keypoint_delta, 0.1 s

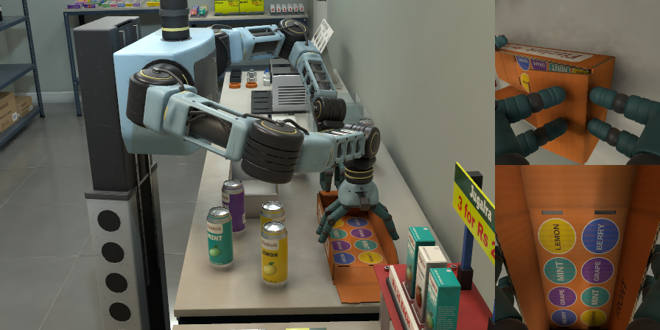R 221 649 1222, 0 100 0, -100 0 -1, 112, tips 19 -79 122, 19 78 124, -19 79 123, -19 -79 123. L 195 635 1402, 0 83 -56, -1 56 83, 20, tips 18 18 109, 19 -18 109, -19 -18 109, -19 18 109. Base. Camera 699, -1 36 93, 100 3 0

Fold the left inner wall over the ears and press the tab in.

R500503500495500499504499499t500501501i500500500m500497502 L500500497499499502499506509t500500500i500500500m500500500r500500500 B500500500
